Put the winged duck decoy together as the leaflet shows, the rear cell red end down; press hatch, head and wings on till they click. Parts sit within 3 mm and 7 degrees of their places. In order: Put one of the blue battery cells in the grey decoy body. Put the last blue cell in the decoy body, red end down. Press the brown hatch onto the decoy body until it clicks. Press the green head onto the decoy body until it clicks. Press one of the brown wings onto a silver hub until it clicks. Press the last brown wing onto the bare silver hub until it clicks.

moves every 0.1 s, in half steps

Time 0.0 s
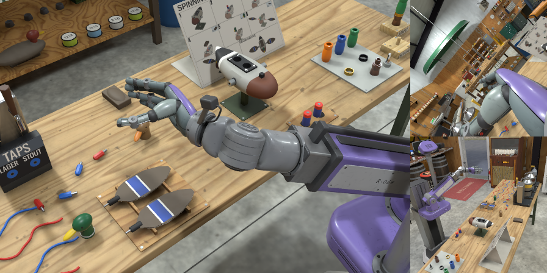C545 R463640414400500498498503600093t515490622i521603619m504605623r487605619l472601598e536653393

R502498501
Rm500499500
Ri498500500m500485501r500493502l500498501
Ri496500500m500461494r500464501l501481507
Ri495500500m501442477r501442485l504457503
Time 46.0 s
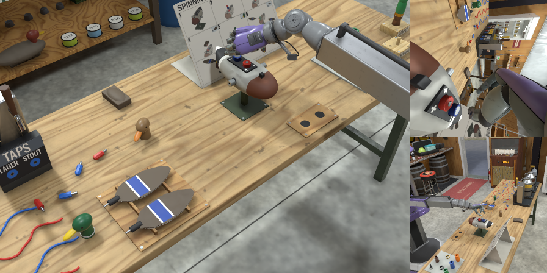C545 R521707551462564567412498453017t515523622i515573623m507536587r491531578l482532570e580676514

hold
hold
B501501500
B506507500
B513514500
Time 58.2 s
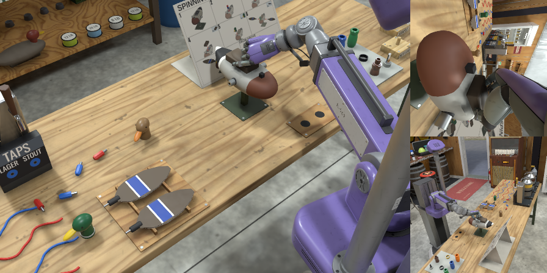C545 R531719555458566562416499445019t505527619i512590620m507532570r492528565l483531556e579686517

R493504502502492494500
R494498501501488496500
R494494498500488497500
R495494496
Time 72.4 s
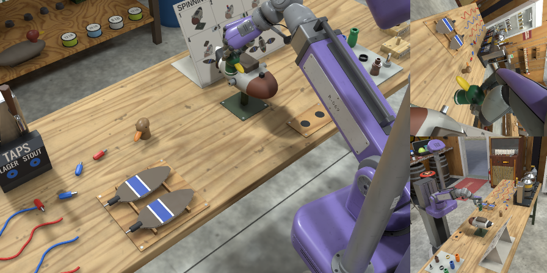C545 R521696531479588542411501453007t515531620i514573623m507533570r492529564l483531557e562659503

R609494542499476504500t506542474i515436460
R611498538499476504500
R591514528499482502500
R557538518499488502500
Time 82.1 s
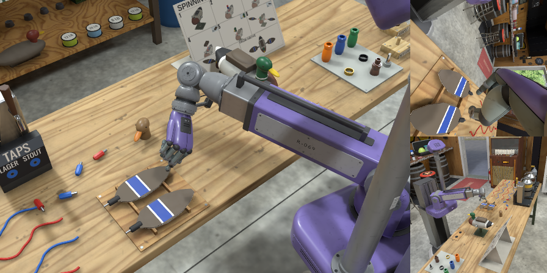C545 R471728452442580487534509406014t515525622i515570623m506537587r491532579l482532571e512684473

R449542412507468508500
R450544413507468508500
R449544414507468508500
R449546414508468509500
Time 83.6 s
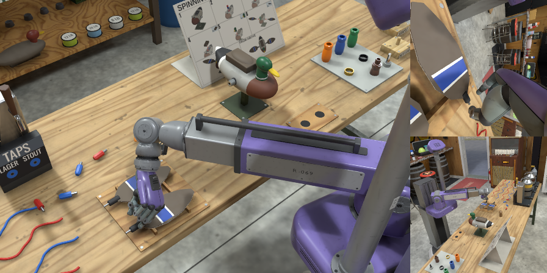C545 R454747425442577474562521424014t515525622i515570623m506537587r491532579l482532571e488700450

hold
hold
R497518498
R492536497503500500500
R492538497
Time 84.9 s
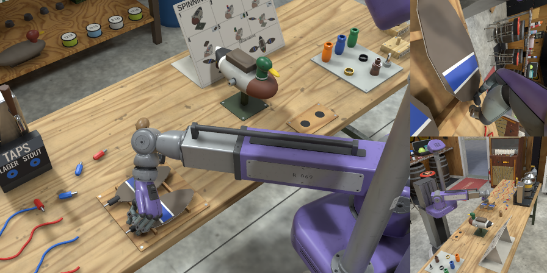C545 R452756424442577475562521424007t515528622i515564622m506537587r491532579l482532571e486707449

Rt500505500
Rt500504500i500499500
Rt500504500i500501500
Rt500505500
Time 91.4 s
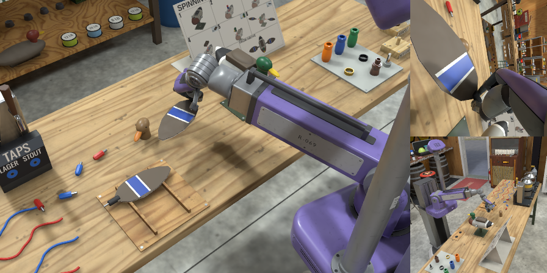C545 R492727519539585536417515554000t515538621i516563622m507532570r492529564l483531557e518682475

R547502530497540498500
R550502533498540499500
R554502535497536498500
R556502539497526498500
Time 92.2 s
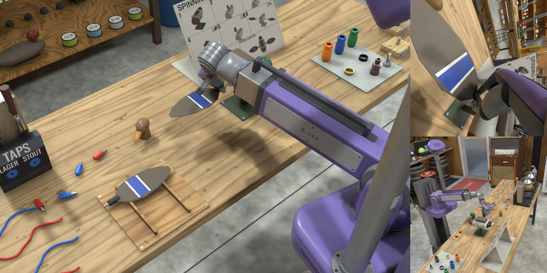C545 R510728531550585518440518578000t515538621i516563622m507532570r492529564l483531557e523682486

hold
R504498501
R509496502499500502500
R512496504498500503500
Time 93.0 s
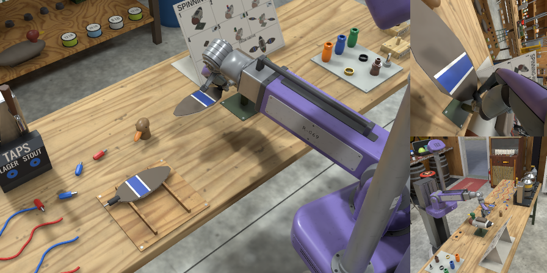C545 R513728533549586517440519578000t515538621i516563622m507532570r492529564l483531557e526682488

R513498510t502514495
R512498507
R508498503
R504498501
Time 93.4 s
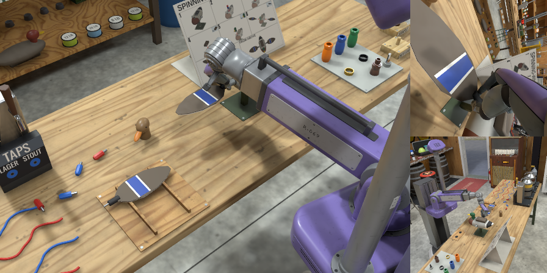C545 R514728534549586517440519578000t515538622i516563622m507532570r492529564l483531557e527682489

hold
hold
R504498501t503520491i504476491m500501501
R506498502t506535479i508460479m500501502r499500500l501500502
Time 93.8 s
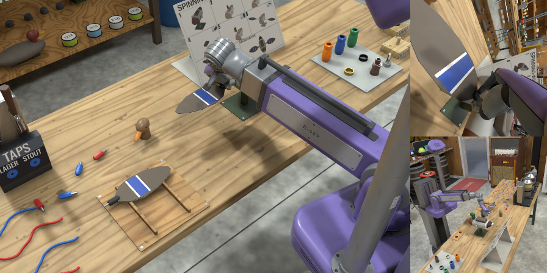C545 R514728534549586517440519578000t516538622i517562622m507532571r492529564l483531557e527682489

R509498504t509545466i511449466
R512498507t508546465i510450465m500500499r500500499l501500501
R516496509r500500498
R519496512t507544466i511449464
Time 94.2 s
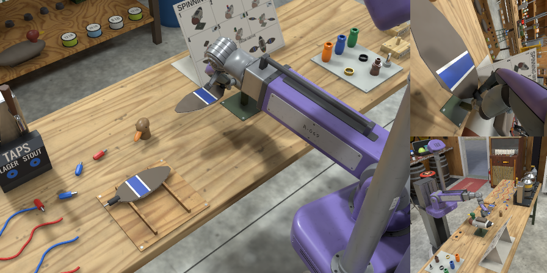C545 R515728534548586517440519577000t517540621i517563622m507533571r492529565l483531557e528682490

R519496514t507543468
R521496516t507545463i510449467
hold
hold
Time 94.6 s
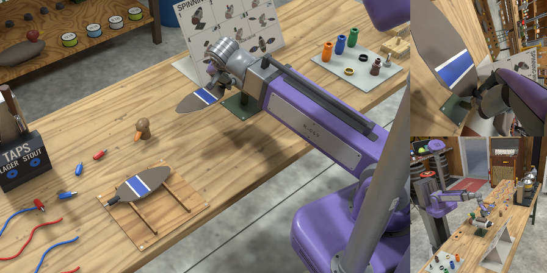C545 R516728535548586517439519577000t520542620i517564622m507533570r492529564l483531557e530682490

R515496514
hold
R512496514
R507496508
R500496503
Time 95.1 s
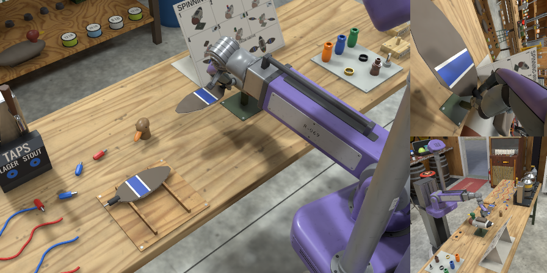C545 R516728535548586517439519577000t521542620i517565622m507533570r492529564l483531557e530682490

R496496499
R491496496
hold
hold
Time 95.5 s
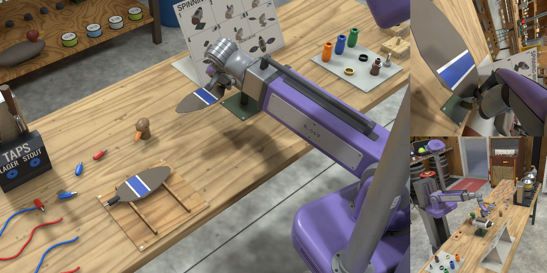C545 R516729534549586517440519578000t517543620i516565622m507533570r492529564l483531557e528682489

R494494501
hold
R501498498t509543464
hold
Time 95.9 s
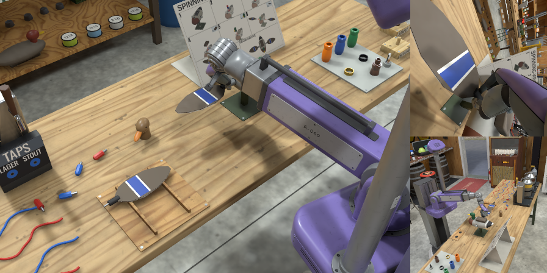C545 R516729534549586517440519578000t517543620i516565622m507533570r492529564l483531557e528682489

R500498500
hold
R501498498
hold
R500498500t508541465i512446466
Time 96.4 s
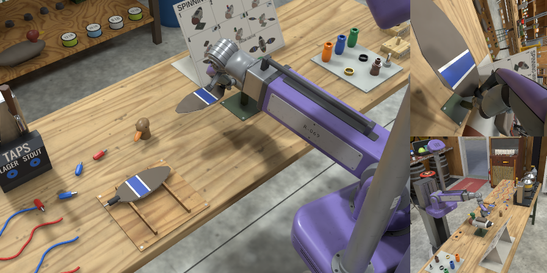C545 R516729534549586517440518578000t518544619i515566622m507533570r492529564l483531557e529682489

hold
R503498500
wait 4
Rt504526484i506466487r500500499
Rt500503499i500497500r500500499l501500500
Rt500499500i500501500r499500500l499500500
Ri500501500r499500500l500500501
Rt500500499r500500499l500500501
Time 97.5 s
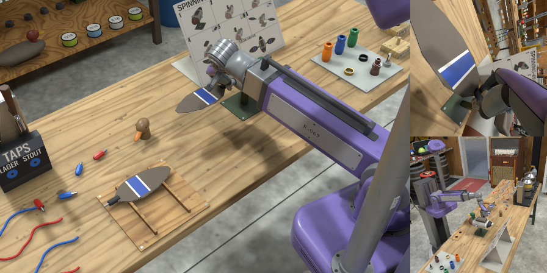C545 R516729534549586517440518578000t517542620i515569623m507533570r492529565l482531557e529682489

Rt500500499i500500499r501500500l501500500
Rt500497499i500504500
Rt500496499
hold
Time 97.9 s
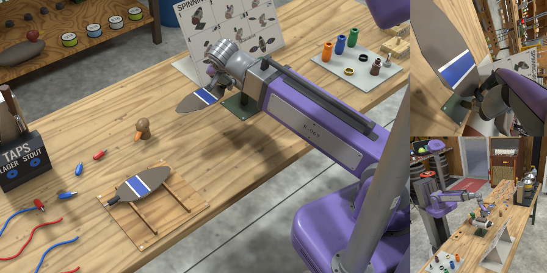C545 R516729534549586517440519578000t517540619i515572623m507533570r493529565l483531557e529682489

Rt499495501i500502500m500500505r499500503l500500506
Rt499491502m500501506r499501507l500500505
Rt499489503m500502511r499501505l500501509
Rt499492502m500502507r499500503l500500505
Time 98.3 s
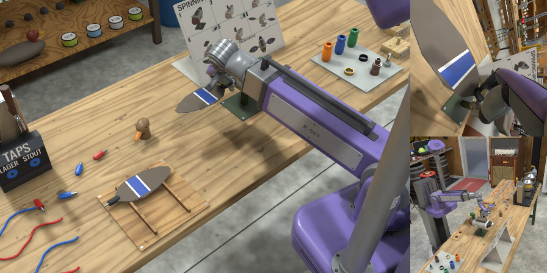C545 R516729534549586517440519578008t516531621i515574623m507533576r492529571l483531562e529682489

Rt499495501i500499500r500501503l500500503
Ri500498500m499501503r500501503l500501502
Ri500497500m499501503r500501503l500501502
Ri500497500r499501503l500501502
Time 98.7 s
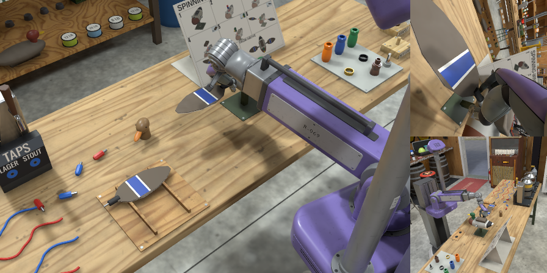C545 R516729534549586517440519578012t515526622i515572623m506535583r492531575l482532566e529682489

Ri500497500m500501503r499501503l500501502
Rm500501503l500501504
Rr500500502
R498490499m500501502l500500503
R488466499
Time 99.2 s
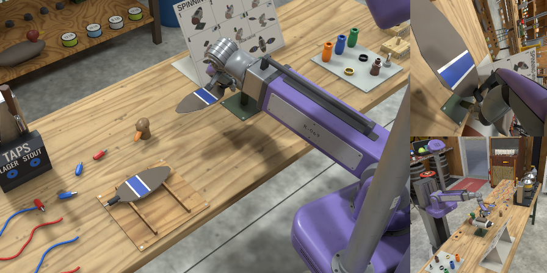C545 R515727534549586517440519578012t515526622i515570623m506536586r491531579l482532570e529682489

R474448491502500501500
R456446472504498508500
R439458454506496515500t500503500r500500499
R429476442508496519500t500499500i500503500
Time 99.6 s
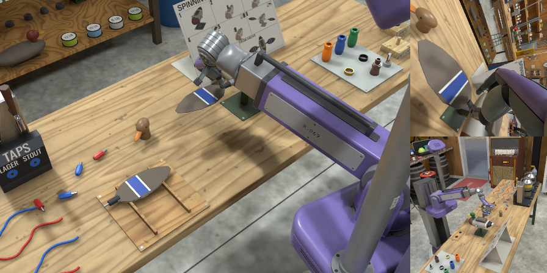C545 R504718527542588521438512577011t515527622i515570623m506537586r491531579l482532570e523674484

R424490435507496520500t500501500i500501500
R426498432506496522500t501509498i501491499m500499498r500499497l501500499
R426502432504496525500t501519494i502480496m500498496r500499496l501499496
R426504432502496527500t499496500i499501500m500499500r500500499l501500500
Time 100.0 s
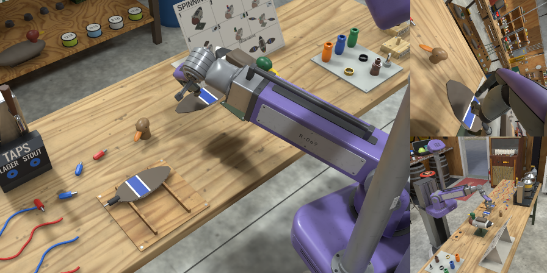C545 R487718513527593526435498576000t516538619i517558621m506535584r491531576l482532568e517675470

R429506432500498527500t499490502m500501502l500501502
R430510433496498529500m500501503r500501502
R432516431492496531500
R434520431489496532500l500500501
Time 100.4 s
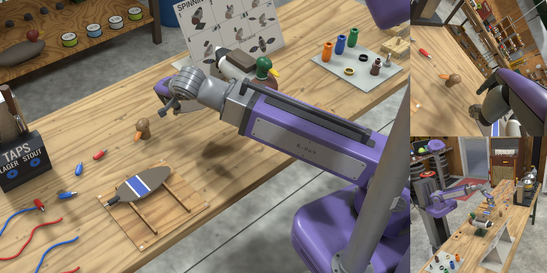C545 R471721498507597523435487575013t515525622i515570623m506536587r491532579l482533570e512678459

R434520428484498531500
R437522430482498531500
R441526428477498530500
R445528426474498528500
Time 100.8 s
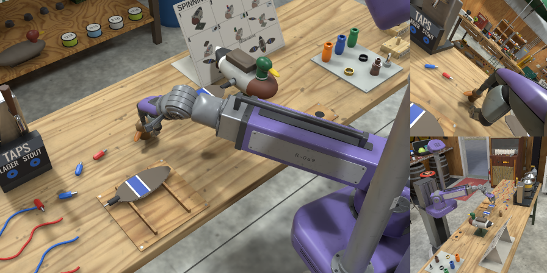C545 R457726482486599510438483576013t515525622i515570623m506536587r491532579l482532570e509683451

R448530423474498525500
R452532421472498521500
R454532421471498518500
R456534419471498516500
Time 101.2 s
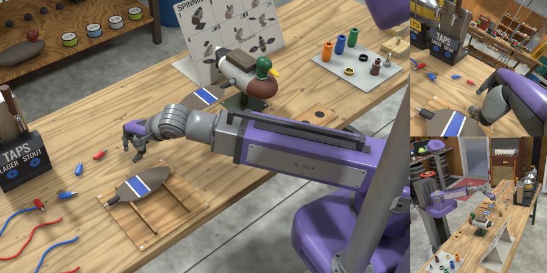C545 R446733465472595491439490578013t515525622i515570623m506536587r491532579l482532570e505689445

R457538418473496512500
R460542420474496511500
R464546428477498508500
R474550451485498504500
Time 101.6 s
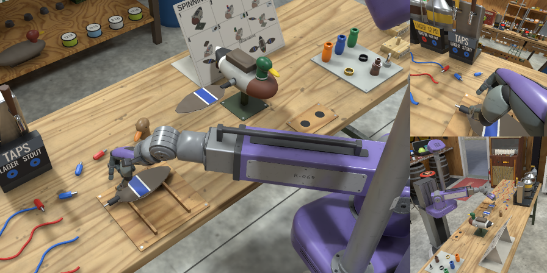C545 R437742448466591474438499578013t515525622i515570623m506536587r491532579l482532570e500697437

R485550476
R496528492
R501508498
hold
hold
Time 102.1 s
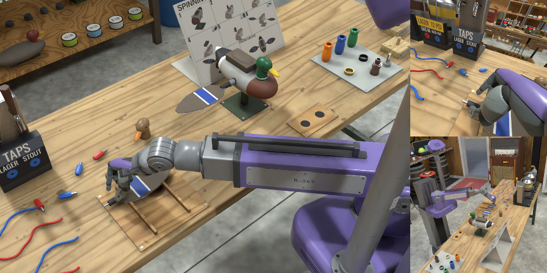C545 R436748446466590473437500578013t515525622i515570623m506536587r491532579l482532570e498702436

R500516500497500500500
R498534496
R498538496
R497526498
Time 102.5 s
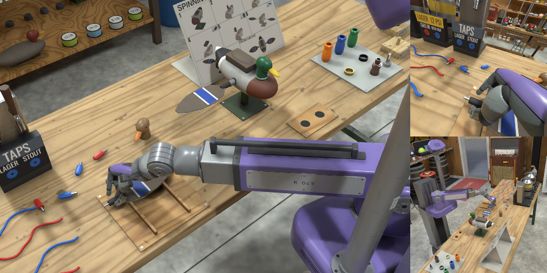C545 R435753445466590472437501578013t515525622i515570623m506536587r491532579l482532570e497707436

R498516499
R500508500
hold
hold
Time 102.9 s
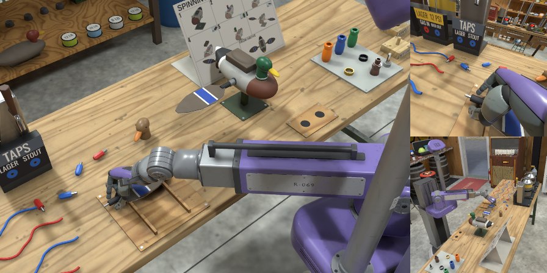C545 R435756445466590472437501578013t515525622i515570623m506536587r491532579l482532570e497709436

Rt500502500i500502500
Rt500505500i500498500
Rt500505500
Rt500505500i500498500
Rt500504500i500498500
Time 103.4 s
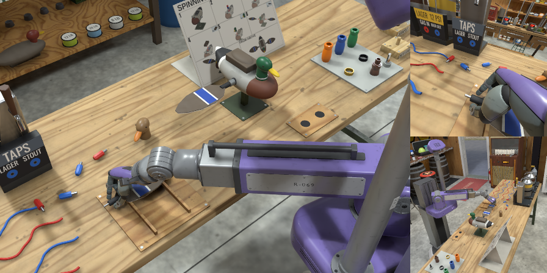C545 R435756445466590472437501578007t515530622i515568623m506536587r491532579l482532570e497709436

Rt500504500i500498500
Rt500504500
Rt500504500i500498500
Rt500504500i500497500
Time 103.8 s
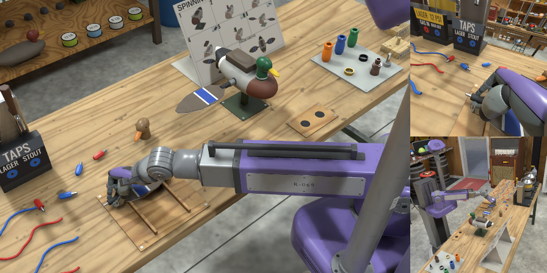C545 R435756445466590472437501578001t515535622i515566623m506536587r491532579l482532570e497709436

Rt500503500
Rt500503500i501496499
Rt500502499i500497500
Rt501509496i502490498m500499497r500499497l501500498
Rt502516493i503483496m500498496r500499496l501499496
Rt502518492i503481495m500498496r500499496l502499496
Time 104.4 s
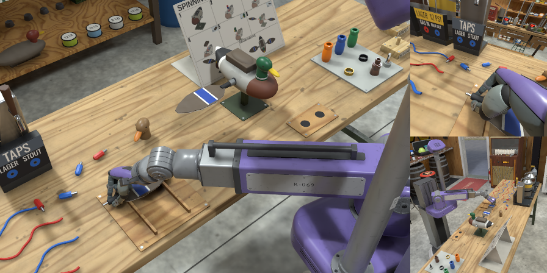C545 R435756445466590472437501578000t516537621i516563622m506535585r491531577l482532568e497709436

Rt502518492i503481494m500498496r500499496l502499496
Rt502519492m500498496r500499496l502500496
Rm500498496r500499496l501499496
Rm500499496r500499496l501499496
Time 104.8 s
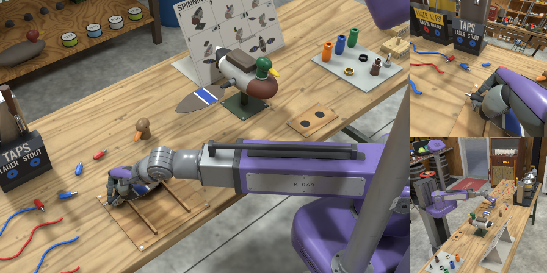C545 R435756445466590472437501578000t516538621i517562622m506533580r492530573l484531563e497709436

R503496500m501499496r500499496l500499496
R503480500m501499496r500499496
R502462501m500499496r500499496l500500498
R502438501t503519492m500499496r500499496l500501498
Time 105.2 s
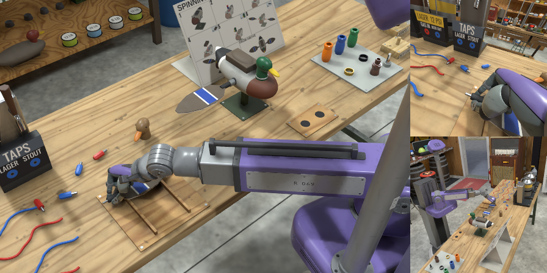C545 R435752445466590472437501578000t515538621i517562622m507532576r492529569l483530559e497706436

R502426501
R503448500m500500497r500500496
R501478498
R500496500
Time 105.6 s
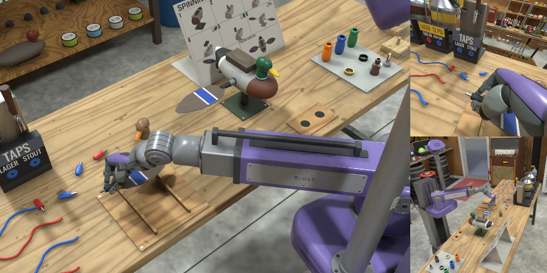C545 R435742445466590472437501578000t515538621i517562622m507532572r492528565l483531557e497698436

Rm500501498r500501497
R502492504
R506458519501498498500
R508420536504496498500
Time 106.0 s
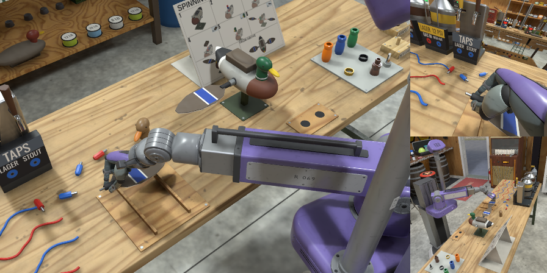C545 R435739447467590472437501578000t516538621i517562622m507532570r492529564l483531556e497695437

R511400546505496496500
R516400549505496496500
R522408554504496498500
R532416561502496497500t504519492
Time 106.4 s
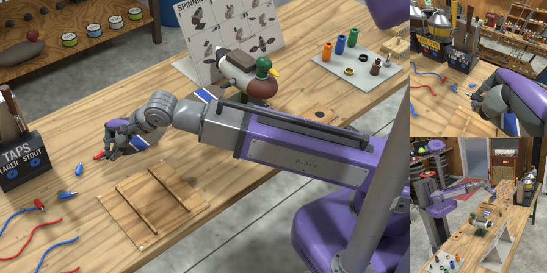C545 R438719457469592474435499576000t516538621i517562622m507532570r492529564l483531556e498678445

R543428570
R551442576
R557454580501500498500
R562462584500500497500
